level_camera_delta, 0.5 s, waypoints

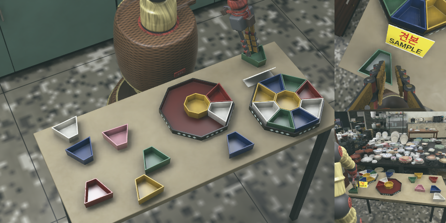R 312 1564 1527, 29 94 -17, -62 4 -79, 22. Camera 2439, -1 79 62, 100 1 0

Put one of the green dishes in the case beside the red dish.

R511543492501501500500
